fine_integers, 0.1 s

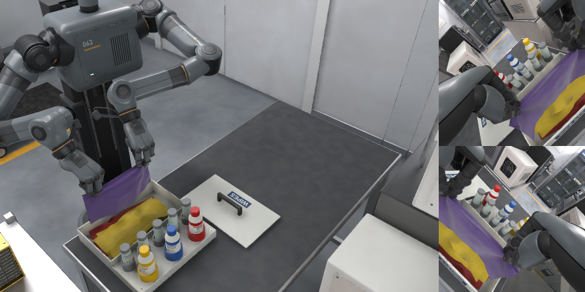R 495 -298 206, 1 -1 -100, 95 30 1, 0, tips 17 36 124, 23 47 124, 6 46 124, -14 42 56. L 480 -135 204, -1 0 -100, -99 11 1, 0, tips 16 -37 124, 24 -48 124, 6 -46 124, -14 -43 56. Base. Camera 1349 -598 1039, -58 52 -63, 67 74 0
49531,-29777,20605,18478,25263,-29,0,1654,3639,12399,2349,4731,12386,560,4599,12397,-1352,4237,5625,48020,-13526,20365,20890,-23409,-80,0,1628,-3727,12414,2357,-4815,12415,560,-4570,12378,-1353,-4253,5634,0,0,0

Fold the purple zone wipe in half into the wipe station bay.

49316,-29723,19235,18514,25316,-29,0,2060,6446,11199,2255,3401,11813,560,3495,11723,-1336,4203,5690,48147,-13583,19084,20899,-23409,-54,0,1984,-6527,11211,2272,-3488,11857,560,-3505,11721,-1330,-4174,5679,1,0,-2
